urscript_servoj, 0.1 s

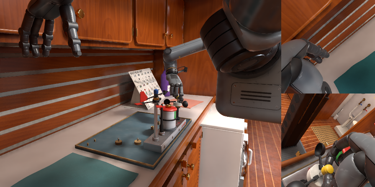R joints 74 100 -86 111 140 -80 -108, 393 -341 156, -2 5 -100, -55 83 6, 4, tips 17 30 108, 25 57 109, 6 45 64, -14 43 56. L joints 61 138 -39 141 114 -54 35, 429 335 397, 0 0 -100, -100 0 0, 96, tips 17 13 122, 29 -106 123, 6 -107 125, -18 -107 121. Torso joints 763. Base. Camera 48 630 390, 49 -85 -20, -87 -50 -1
servoj([1.2842, 1.7394, -1.5030, 1.9453, 2.4357, -1.4045, -1.8933]) # right
rq_move(244) # right
set_thumb([0.017, 0.030, 0.108]) # right
set_index([0.025, 0.057, 0.109]) # right
set_middle([0.006, 0.045, 0.064]) # right
set_ring([-0.014, 0.043, 0.056]) # right
servoj([1.0630, 2.4156, -0.6772, 2.4609, 1.9938, -0.9356, 0.6072]) # left
rq_move(0) # left
set_thumb([0.017, 0.013, 0.122]) # left
set_index([0.029, -0.106, 0.123]) # left
set_middle([0.006, -0.107, 0.125]) # left
set_ring([-0.018, -0.107, 0.121]) # left
set_torso([0.763])
set_base([0.000, 0.000, 0.0000])

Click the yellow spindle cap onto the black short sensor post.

servoj([1.2804, 1.7364, -1.5041, 1.9438, 2.4332, -1.4003, -1.8956]) # right
rq_move(255) # right
set_thumb([0.018, 0.038, 0.104]) # right
set_index([0.024, 0.049, 0.104]) # right
set_ring([-0.013, 0.043, 0.056]) # right
set_base([0.000, 0.000, -0.0004])
